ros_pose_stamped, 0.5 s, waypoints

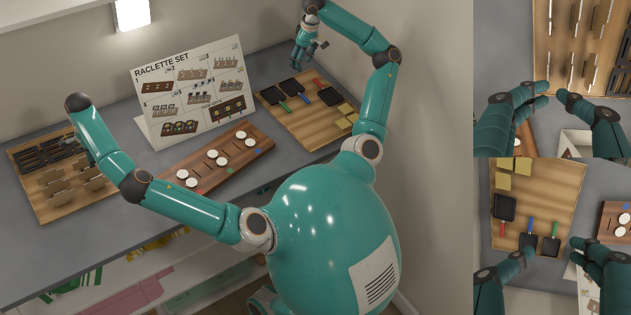R 468 -334 254, 1 1 -100, -14 99 1, 46, tips 0 -32 145, 12 31 146, -12 31 147. L 610 426 155, 1 0 -100, 99 -13 1, 9, tips 0 14 144, 12 -12 145, -12 -12 145. Base. Camera -459 797 1431, 48 -44 -76, -64 -77 4
right_pose: {position: {x: 0.4677, y: -0.3336, z: 0.2542}, orientation: {x: -0.073, y: 0.997, z: 0.003, w: 0.003}}
right_gripper: {position: 0.0463}
right_thumb: {thumb_x: 0.0000, thumb_y: -0.0321, thumb_z: 0.1452}
right_index: {index_x: 0.0115, index_y: 0.0310, index_z: 0.1463}
right_middle: {middle_x: -0.0115, middle_y: 0.0314, middle_z: 0.1467}
left_pose: {position: {x: 0.6096, y: 0.4261, z: 0.1546}, orientation: {x: 0.750, y: 0.661, z: 0.004, w: 0.005}}
left_gripper: {position: 0.0085}
left_thumb: {thumb_x: 0.0000, thumb_y: 0.0138, thumb_z: 0.1437}
left_index: {index_x: 0.0115, index_y: -0.0118, index_z: 0.1455}
left_middle: {middle_x: -0.0115, middle_y: -0.0118, middle_z: 0.1455}
base: {forward: 0.0000, left: 0.0000, turn_left: 0.000}

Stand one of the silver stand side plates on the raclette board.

right_pose: {position: {x: 0.4677, y: -0.3331, z: 0.2539}, orientation: {x: -0.072, y: 0.997, z: 0.002, w: 0.003}}
right_gripper: {position: 0.0466}
right_thumb: {thumb_x: 0.0000, thumb_y: -0.0318, thumb_z: 0.1453}
right_index: {index_x: 0.0115, index_y: 0.0311, index_z: 0.1463}
right_middle: {middle_x: -0.0115, middle_y: 0.0310, middle_z: 0.1466}
left_pose: {position: {x: 0.6072, y: 0.4280, z: 0.1376}, orientation: {x: 0.751, y: 0.661, z: 0.004, w: 0.005}}
left_gripper: {position: 0.0163}
left_thumb: {thumb_x: 0.0000, thumb_y: 0.0176, thumb_z: 0.1455}
left_index: {index_x: 0.0115, index_y: -0.0160, index_z: 0.1469}
left_middle: {middle_x: -0.0115, middle_y: -0.0160, middle_z: 0.1469}
